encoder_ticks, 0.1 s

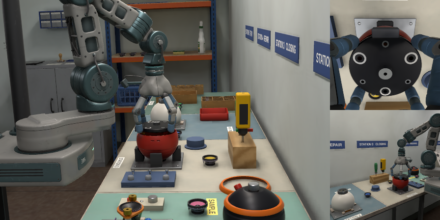R joints -37 0 -15 146 0 49 -9, 357 223 129, 0 0 -100, 70 71 0, 118, tips 0 -68 157, 69 0 157, 0 69 157, -68 0 157. Torso joints 578. Base. Camera 508 -1192 467, -8 98 -20, 100 8 -4
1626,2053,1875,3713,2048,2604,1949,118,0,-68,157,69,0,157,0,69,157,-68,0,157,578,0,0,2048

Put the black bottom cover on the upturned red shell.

1600,2099,1884,3719,2049,2588,1928,103,0,-61,158,56,0,158,0,56,158,-56,0,157,579,0,0,2048
